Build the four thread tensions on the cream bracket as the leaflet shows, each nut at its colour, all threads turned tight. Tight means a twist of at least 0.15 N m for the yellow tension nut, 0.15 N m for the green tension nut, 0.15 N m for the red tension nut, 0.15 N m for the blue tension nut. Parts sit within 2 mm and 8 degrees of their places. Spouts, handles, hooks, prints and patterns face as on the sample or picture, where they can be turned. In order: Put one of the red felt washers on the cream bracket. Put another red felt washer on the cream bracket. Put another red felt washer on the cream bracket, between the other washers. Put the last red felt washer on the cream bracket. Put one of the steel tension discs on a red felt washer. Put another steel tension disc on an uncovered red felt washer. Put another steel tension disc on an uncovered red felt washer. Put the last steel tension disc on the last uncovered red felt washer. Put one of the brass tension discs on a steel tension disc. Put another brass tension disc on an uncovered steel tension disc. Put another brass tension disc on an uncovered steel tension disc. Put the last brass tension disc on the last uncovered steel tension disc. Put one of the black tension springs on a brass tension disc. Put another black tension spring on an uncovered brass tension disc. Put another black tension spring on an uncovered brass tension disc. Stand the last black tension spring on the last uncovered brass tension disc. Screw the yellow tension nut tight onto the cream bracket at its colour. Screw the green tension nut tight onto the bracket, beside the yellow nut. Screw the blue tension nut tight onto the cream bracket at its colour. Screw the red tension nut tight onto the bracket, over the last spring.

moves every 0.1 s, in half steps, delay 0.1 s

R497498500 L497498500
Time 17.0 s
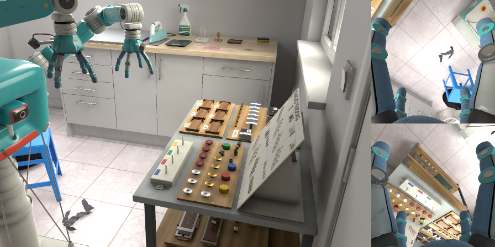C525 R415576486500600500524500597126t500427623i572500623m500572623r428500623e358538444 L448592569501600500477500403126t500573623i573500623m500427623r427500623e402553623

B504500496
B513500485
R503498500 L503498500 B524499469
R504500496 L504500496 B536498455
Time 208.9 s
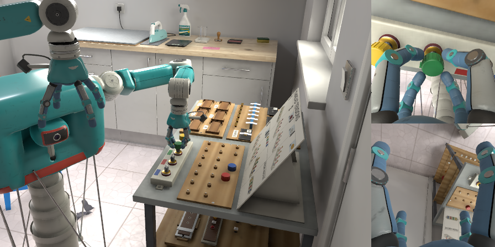C525 R437576419500600500566500575126t500427623i572500623m500572623r428500623e367539409 L494647520500600500581500442036t500525623i525500623m500475623r475500623e493599592

L499496501500390500500
L500498500503390500500
L500498500503392500500
L499498501503392500500
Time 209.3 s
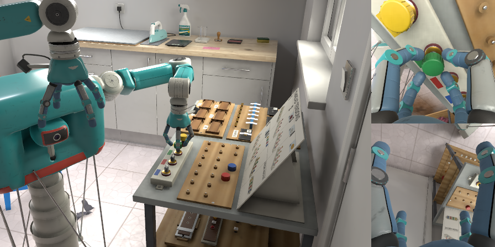C525 R437576419500600500566500575126t500427623i572500623m500572623r428500623e367539409 L494647520500600500598500520036t500525623i525500623m500475623r475500623e493598592

L499498501500390500500
L499498501500390500500
L499498501503398500500
L500496500503436500500
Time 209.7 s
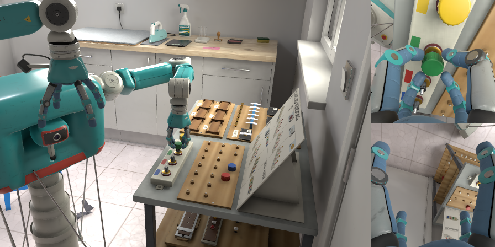C525 R437576419500600500566500575126t500427623i572500623m500572623r428500623e367539409 L494647520500600500552500585036t500525623i525500623m500475623r475500623e493597592

L500496500500478500500
hold
hold
L497498500t500494500i495500500m500504500r505500500
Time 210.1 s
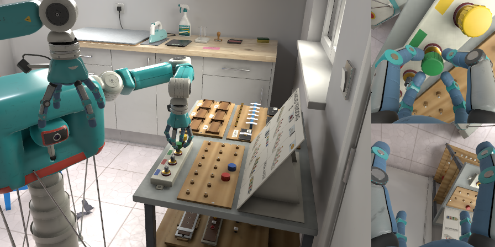C525 R437576419500600500566500575126t500427623i572500623m500572623r428500623e367539409 L494647520500600500536500593036t500525623i525500623m500475623r475500623e493597592

hold
Lt500494500m500504500r505500500
L499498501500508500500t500499500i495500500m500504500r505500500
L500498500499546499500t500497499i497500499m500502499r503500499
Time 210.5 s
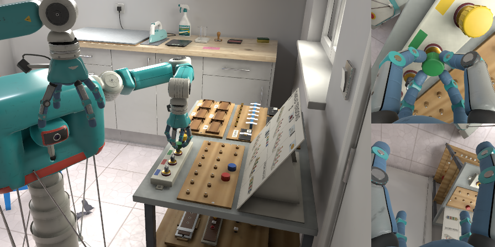C525 R437576419500600500566500575126t500427623i572500623m500572623r428500623e367539409 L493647520500600500538500592027t500520624i520500623m500479623r480500623e493597592

L500498500497586500500t500494497i493500497m500507497r507500497
L499498501499604501500t500493497i492500496r508500496e500500500
L500498500499608499500t500494497i494500497m500505498r505500497
L500496500499608499500t500495498
